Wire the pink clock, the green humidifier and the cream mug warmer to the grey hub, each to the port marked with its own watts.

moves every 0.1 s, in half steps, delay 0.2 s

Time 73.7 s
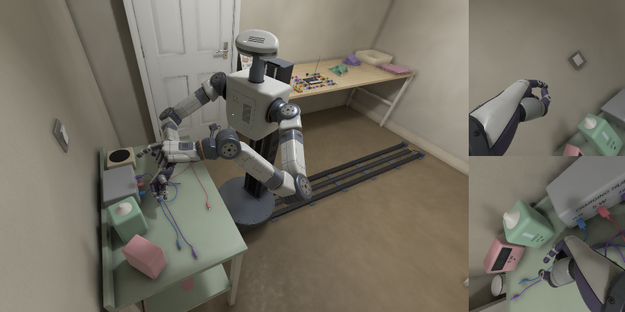C542 R439689387536538415415551487006t515532625i516562625m506544574r490541566l478539559e425667511 L453618366437577490576564512000t533422595i529390621m505460563r490463559l478463554e565649372

R530510453505476531500
R529512451504476529500
R531514448504476529500
R533516447506476529500
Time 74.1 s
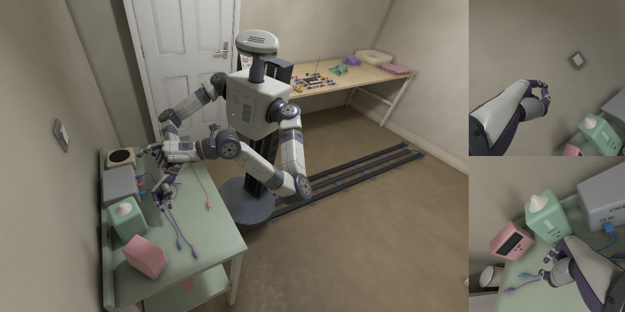C542 R445692377541550424409532472006t515532625i516562625m506544574r490541566l478539559e427664500 L453618366437577490576564512000t533422595i529390621m505460563r490463559l478463554e565649372

R536518443506476529500
R537522442504478529500
R539526441503480528500
R535528446502484521500
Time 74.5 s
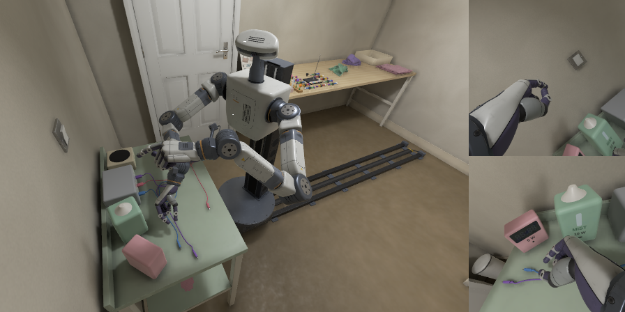C542 R453696365541562433411513457006t515532625i516562625m506544574r490541566l478539559e433660488 L453618366437577490576564512000t533422595i529390621m505460563r490463559l478463554e565649372

R530528455502490512500
R522522468
R510512485
hold
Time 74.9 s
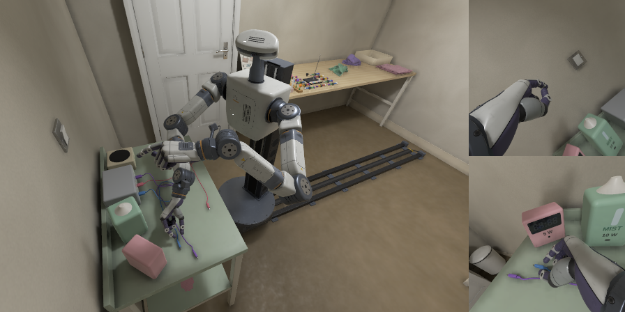C542 R459702356540567438414505450006t515532625i516562625m506544574r490541566l478539559e441659478 L453618365437577490576564512000t533422595i529390621m505460563r490463559l478463554e565649372

hold
hold
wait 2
R502498499
R504496500
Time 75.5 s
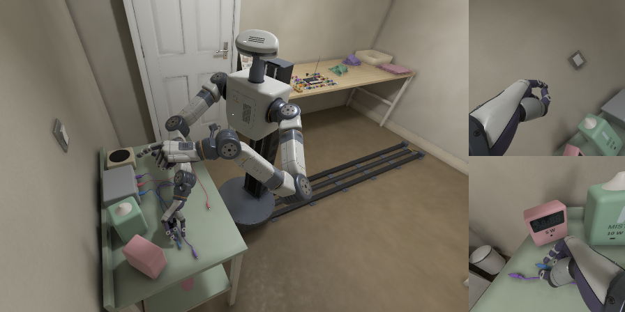C542 R460703355540567437414505450006t515532625i516562625m506544574r490541566l478539559e442659478 L453618366437577490576564512000t533422595i529390621m505460563r490463559l478463554e565649372

hold
hold
hold
R495506491e506492490
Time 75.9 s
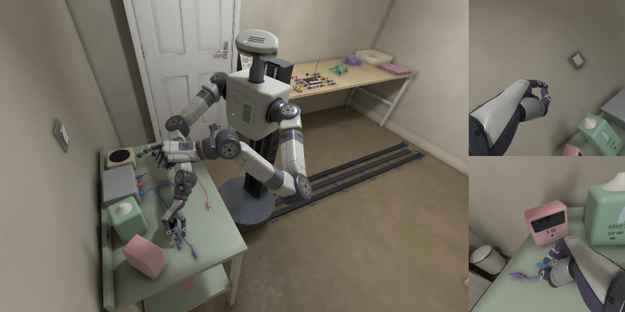C542 R460702355540567437414505450006t515532625i516562625m506544574r490541566l478539559e442659477 L453618366437577490576564512000t533422595i529390621m505460563r490463559l478463554e565649372

R493514483e511486483
R495518482e513488482
R496518488500502500500e511494487
R496516493
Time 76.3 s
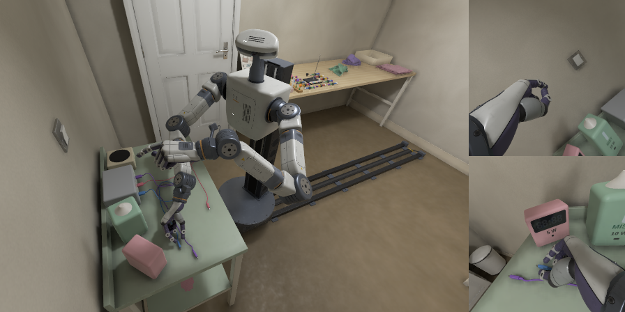C542 R459704353540567437414505450006t515532625i516562625m506544574r490541566l478539559e443657475 L453618366437577490576564512000t533422595i529390621m505460563r490463559l478463554e566649372

R498514496
R500514500502500499500
R502510499
hold
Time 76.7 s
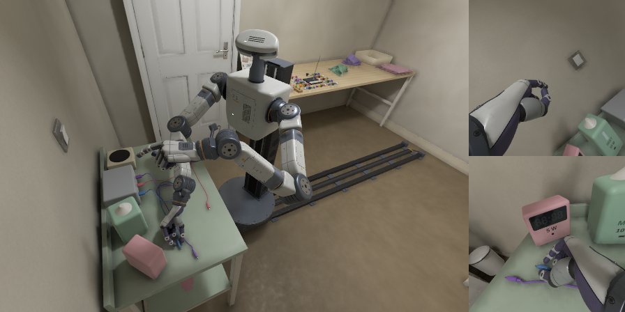C542 R459708352540567437413505451006t515532625i516562625m506544574r490541566l478539559e445658474 L453618366437577490576564512000t533422595i529390621m505460563r490463559l478463554e566649372

R500502500
Rl501500501
Ri499500501
Rt500506500i500497501
Ri500496501
Rt500506500i501494500
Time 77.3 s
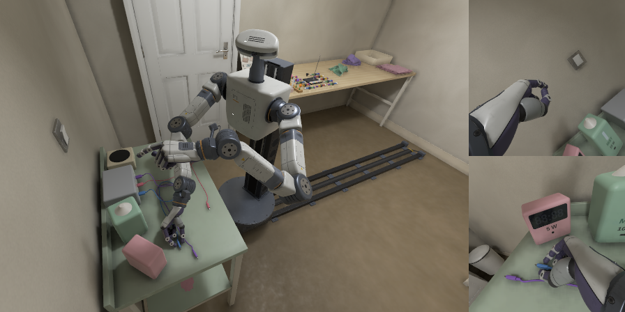C542 R459708352540567437413505451005t515533625i516561626m506544574r490541566l479539560e446658473 L453618366437577490576564512000t533422595i529390621m505460563r490463559l478463554e566649372

Rt500505500i501492500
Rt500505500i501492499
Rt500505498i500494498l500500499
Rt501512495i502488495m500500498r500500497l500500498
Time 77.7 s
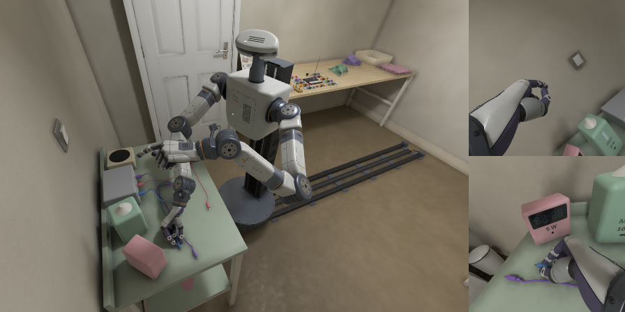C542 R459708352540567437413505451000t515538625i516556627m506544574r490541566l479539560e446658473 L453618366437577490576564512000t533422595i529390621m505460563r490463559l478463554e566649372

Rt501518492i503482492m500500497l500500497
Rt502516494i503484493m500500497r500500497l501500497
Rt502517493i503482492m500500497r500500497
Rt502518493i503481492m500500497r500500497l501501498
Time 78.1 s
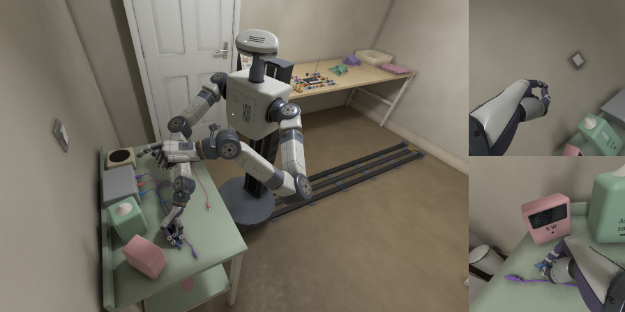C542 R459708352540567437413505451000t515539624i516556626m506544571r490541564l479539557e446658473 L453618366437577490576564512000t533422595i529390621m505460563r490463559l478463554e566649372

Rt502516494i503483493m500500497r500500497l500500498
Rt502518493i503481492m500500497r500500497l500500498
R499498503m500500497l500500498 L498500501
R495480512500498500500m500500497r500501497l500501498 L488500515
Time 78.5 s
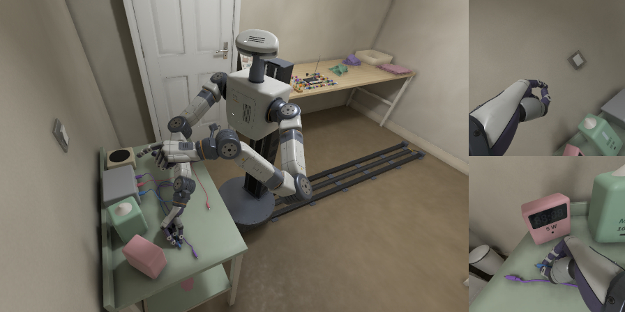C542 R459708352540567437413506451000t515539624i516555626m506544567r490540560l479540554e446658473 L453618366437577490576564512000t533422595i529390621m505460563r490463559l478463554e566649372

R486460525499498498500t501512496i502487495m500500497l500501498 L476502531499502498500
R473452552497502490500t501507498i501491497m500500497r500501498 L462502547498506496500
R461456577496508479500t501509497m500501498r500501498l500501499 L455504555500506496500
R455464587495514473500l500501499 L449508563499506494500
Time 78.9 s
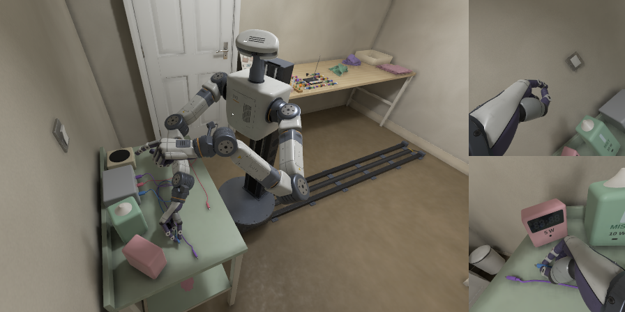C542 R456702357541566437413507451000t515539624i516556626m506544564r490541557l478541552e438656479 L448619371437577491577563511000t533422595i529390621m505460563r490463559l478463554e561649373

R457474586493518470500t502511496i502488496r500501499 L448512565501508493500
R461482581494518467500t502513496i503486495 L448514564500508491500
R461488577494518467500t502514495i503484494 L449518563500508491500
R462490574496518466500t502516494i503483493 L448522565498510492500
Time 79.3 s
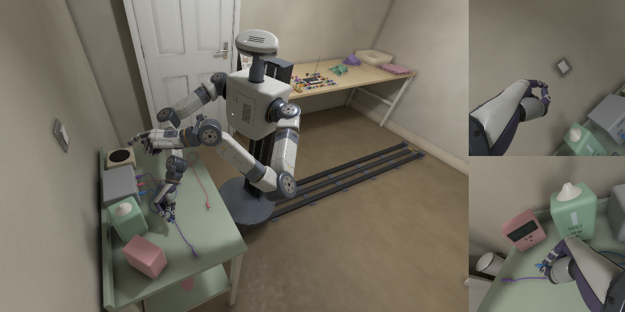C542 R448695375546554429411524461000t515539624i516556626m506545563r490542556l478542551e425659498 L438621385441581494580559507000t533422595i529390621m505460563r490463559l478463554e549648375

R466492572496518466500t502518493i502481492 L448526564498510492500
R467494567496518466500t502512496i501486495r499501500 L449528563500510491500
R469498566497518468500t501508498i501491497 L449530563500510491500
R470496563497520468500 L450534560500510491500
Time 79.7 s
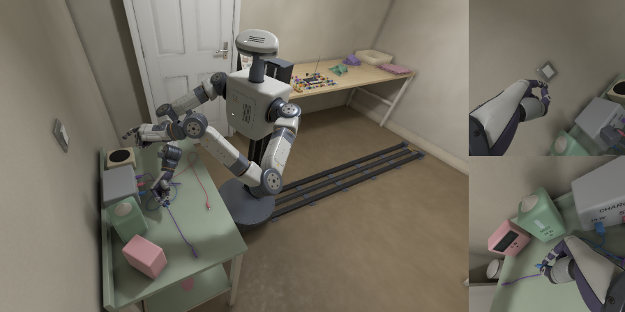C542 R440693390547539421415544472000t515539624i516556626m506545563r490543556l478542551e420662515 L427627399446584498584554500000t533422595i529390621m505460563r490463559l478463554e537648379

R471496560497520468500t502508497e491502565 L452536559500510491500
R472498558498520470500e492498563 L454538558500510491500
R472498560498522470500 L452542559500510491500
R474500559499522469500 L453546556500510491500
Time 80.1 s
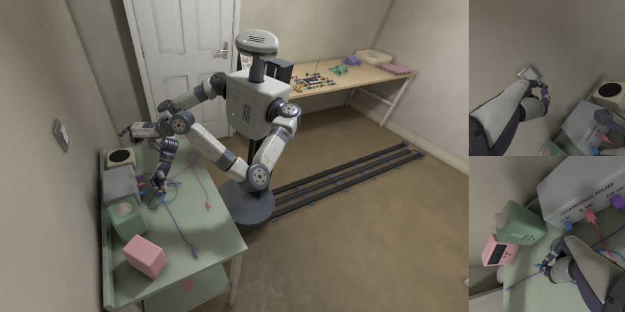C542 R434691403542527413424563483000t515538624i516556626m506545563r489543556l478542551e419663530 L417634412452588501588548494000t533422595i529390621m505460563r490463559l478463554e527648385

R472500555498522470500 L455546555500512491500
R474500554499522471500 L456550554500512491500
R474500554499522471500 L457550552500510491500
R476500553499524471500 L459552551498510492500
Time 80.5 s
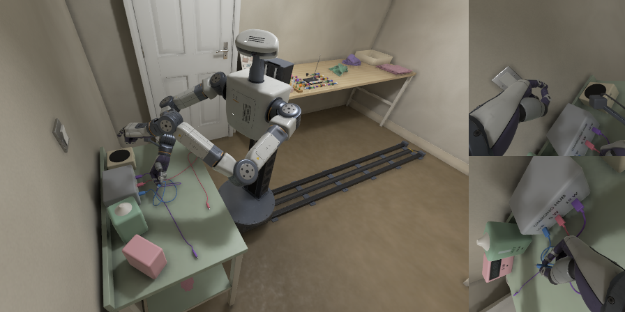C542 R428691415532518407438578493000t515538624i516556626m506545563r489543556l478542551e419664543 L407644424459591505590542486000t533422595i529390621m505460563r490463559l478463554e517649393

R476500553499524471500 L459554551498510492500
R475502551499524471500 L460558548500508491500
R475502551499526471500 L462558547500508491500e471492531
R476502553500526473500 L462562547499508494500e473476521
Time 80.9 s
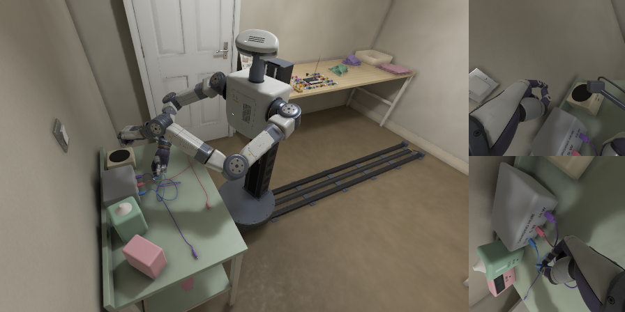C542 R422691426518511402455589502000t515538624i516556626m506545563r489543556l478542551e421663554 L399656435465594507591535479000t533422595i529390621m505460563r490463559l478463554e510651401

R475502551498526474500 L465562545499508494500e473472521
R473502552498526474500 L466564543501508493500e472476528
R473502552498526474500 L468566542501508493500e470478534
R471504553498526474500 L469568539e473482534
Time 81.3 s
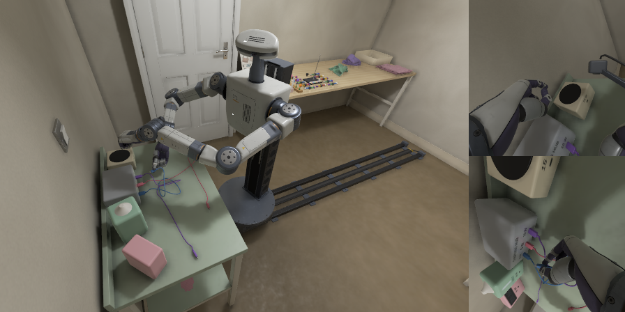C542 R416691437500508400475597508000t515538624i516556626m506545563r489543556l478542551e423661564 L391670445471595508592530474000t533422595i529390621m505460563r490463559l478463554e504646407

R472504555496528475500 L471572535499504498500e475492538
R471504556496528475500 L476568528e477492534
R469506557496526475500 L482560521500500500500e484506533
R465508559495526473500 L489552513e492516527
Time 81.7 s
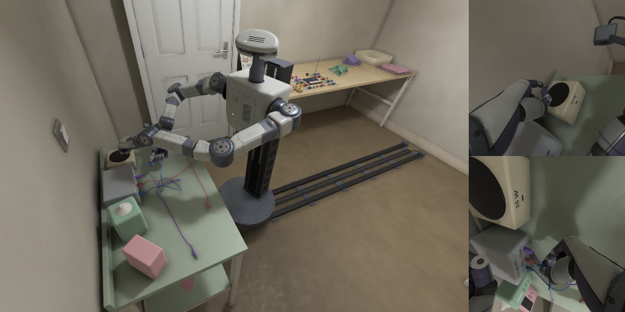C542 R409692449482507402495600508000t515538624i516556626m506545563r489543556l478542551e425656574 L385685452474596509591528470000t533422595i529390621m505460563r490463559l478463554e498643414

R463510562495528473500 L496548509e497522520
R457514565496528475500 L499538503
R454516563498524479500 L501532502
R454522554498518488500 L501526497
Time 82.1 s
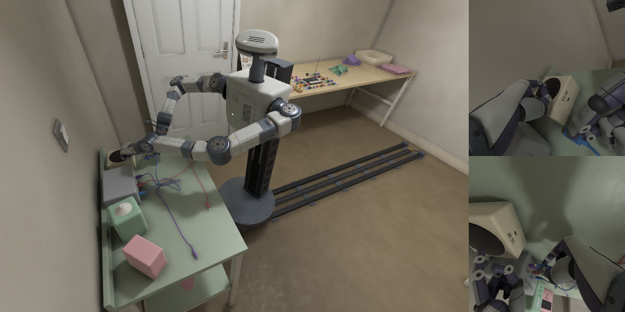C542 R401694462464509407516599503000t515538624i516556626m506545563r489543556l478542551e428647583 L384694454474596509592528471000t533422595i529390621m505460563r490463559l478463554e497647419

R460524539500510496500 L502522499
R466524522500506500500 L504522498
R473524509500504500500 L502522499i499504501
R484518504
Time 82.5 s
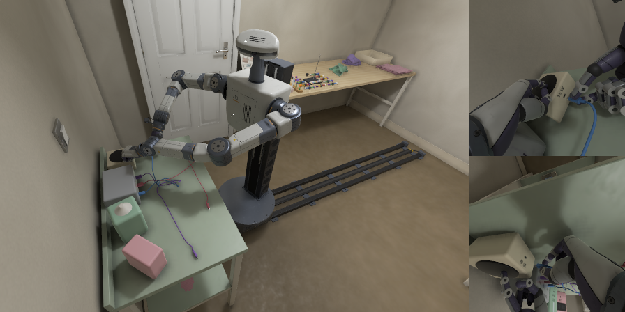C542 R392698471456510411521598501000t515538624i516556626m506545563r489543556l478542551e429643587 L384698454472596509591529471000t533422595i529385619m505460563r490463559l478463554e497649420

L499516498i499506502
hold
Li500507504
Li499509504
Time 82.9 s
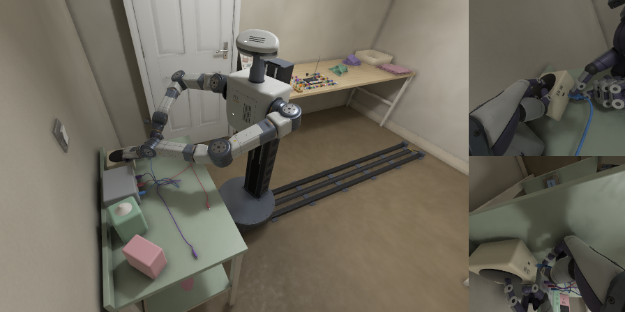C542 R390700472455511411521598501000t515538624i516556626m506545563r489543556l478542551e429643586 L384699454471595510591530471000t533422595i529383617m505460563r490463559l478463554e498650419

Li499510505
R497502499 Li499511505
R495502498 Li499512505
Li499513506
R497502499 Li499514506
Li498517506
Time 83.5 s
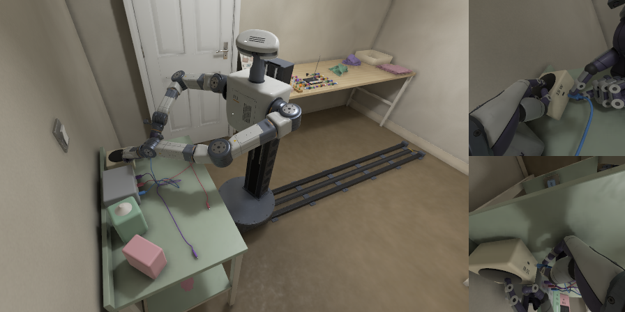C542 R390700472455510411521598501000t515538624i516556626m506545563r489543556l478542551e429644586 L384698454471595510591531471000t533422595i530383618m505460563r490463559l478463554e498650420

Li498520507
R493504499 L502518499i498520507
R486506498504496503500 L503524496i498520506
R480508497506492503500 L504532495i498520506
R480506497505492502500 L504536495i498521506
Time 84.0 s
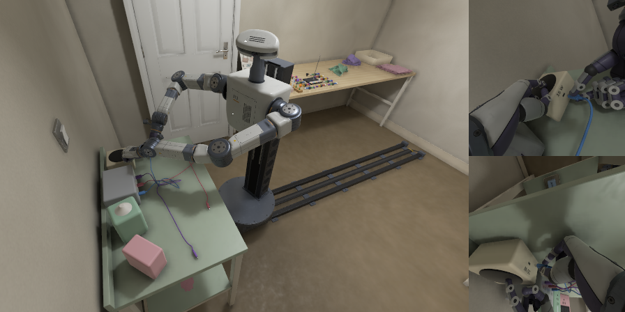C542 R389701472456511411521598502000t515538624i516556626m506545563r489543556l478542551e429644586 L384698454470595510590532471000t533422595i529385620m505460563r490463559l478463554e498650420

R485504497503494501500e494496492 L504538495
hold
hold
Li498524507
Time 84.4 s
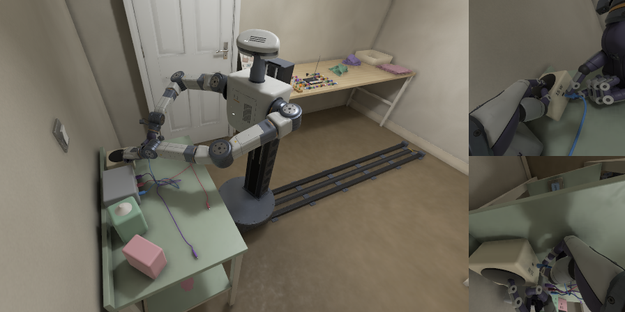C542 R387701471460512409519598505000t515538624i516556626m506545563r489543556l478542551e428644584 L384699454468594511590534472000t533422595i529383618m505460563r490463559l478463554e498651419

Li498525508
Li498526508
L503532496i498527508
R493508499502500499500
Li497528508
Li497529508
R496504500 Li497530508
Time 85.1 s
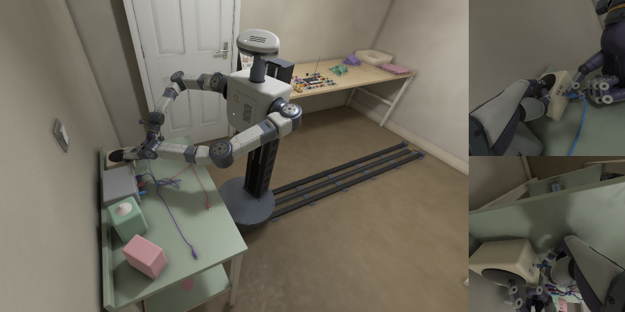C542 R386702471460513409519598506000t515538624i516556626m506545563r489543556l478542551e427644584 L384699454468594512590534472000t533422595i530384619m505460563r490463559l478463554e498652419

Li497531508
Li497532508
R495504498 Li497533507
R492502497 Li497534507
R492502497 Li497534507
R492504497 Li497534507
R491504496 Li497534507
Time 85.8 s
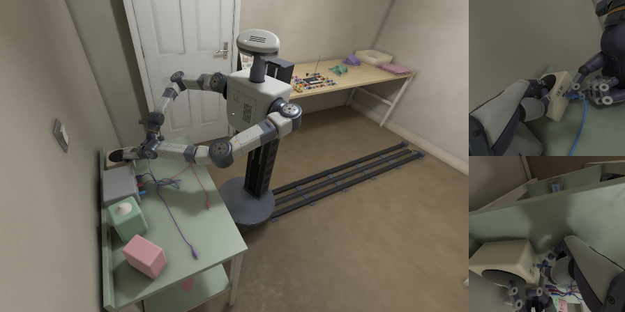C542 R386702471460513409519598506000t515538624i516556626m506545563r489543556l478542551e427644584 L383699454468594512590534472000t533422595i529386620m505460563r490463559l478463554e498651420

R489502497
Ri502490496
Rt502511497i502488495 Li497535507
R494504497t502512496i502486495
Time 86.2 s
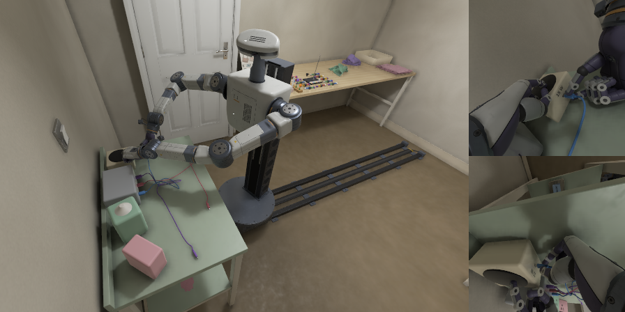C542 R385702471460513409519598506000t515539624i516556626m506545563r489543556l478542551e427644584 L384699454468594512590534472000t533422595i529386620m505460563r490463559l478463554e498651420

Rt502514495i502485494
Rt503519492i504480491
R494504497497500499500t505527488i506472486
R492504497495500498500t505528487i506472485
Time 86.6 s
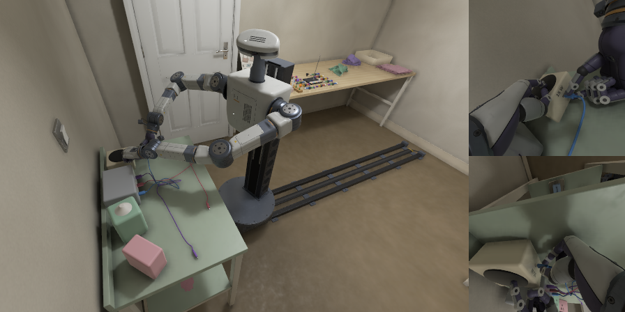C542 R385702471460513409519598506000t515539624i516555626m506545563r489543556l478542551e427644584 L383699454468594512590534472000t533422595i529387620m505460563r490463559l478463554e498651420

R489504497491500496500i506471485
R487504493490500494500 L509536495i497535506
R485504492491500496500 L512536496
R482504491489500497500 L512536496
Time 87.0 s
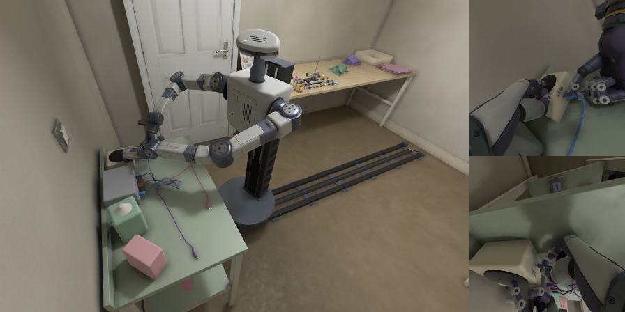C542 R385702471460510409521598502000t514540624i516555625m506545563r489543556l478542551e427644584 L384699454468594512590534472000t533422595i529387620m505460563r490463559l478463554e498651419

R479502491489502497500 L512536496
R477498490492502497500 L512536498
R476494488 L512534498i499535507
R478494489t508526488 L512534498i500536507
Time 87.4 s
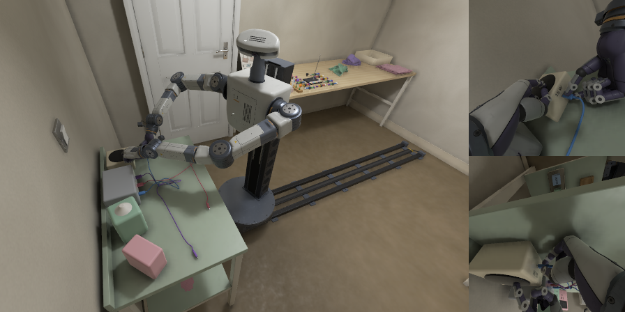C542 R383702471460505408524597495000t513541623i516556626m506545563r489543556l478542551e428645584 L384699455468594511590534473000t533422595i527385619m505460563r490463559l478463554e499651419

hold
Rt506526488 Li501536507
R481494490 Li501539507
hold
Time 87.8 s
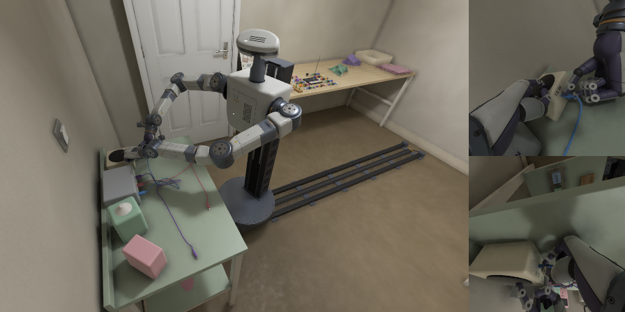C542 R383702470461505408525597495000t511542623i516556626m506545563r489543556l478542551e427646583 L385699455469594511590533473000t533422595i527384619m505460563r490463559l478463554e499651418

hold
R489496492 L507534496
R495496496 L504534495i501539507
R499498498 L504534495
R503500501 L504534495
R503500501
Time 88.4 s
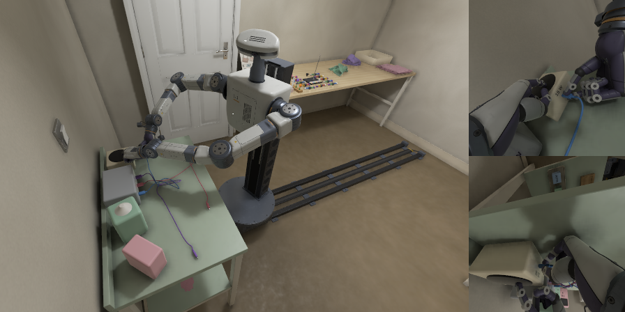C542 R383702471460505408525597495000t512541623i516556626m506545563r489543556l478542551e428645584 L384699454468594511590534473000t533422595i530385619m505460563r490463559l478463554e499651419

hold
L509536500i497533507
hold
Rt503520491i504477489 L510530497
R500498500t501507497i501492497 L512504494i497533507
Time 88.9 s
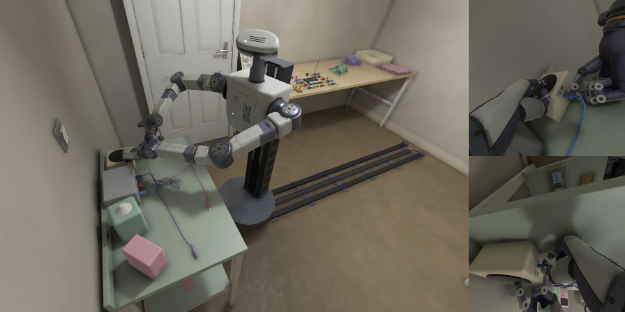C542 R383702471460504408524597494000t513541623i516556626m506545563r489543556l478542551e428645584 L383699454468594512590534473000t533422595i531387619m505460563r490463559l478463554e498651419

R501496502t500499500i500501500 L518470486
R503494510t500497500i499503500 L526438473493500490500i496532506e508450451
R508494516t500495500i499504499 L533416460495498496500i497519502
R513492525t501493501i499504499m500498503r500498503l501499504 L538406455498496501500i501492499
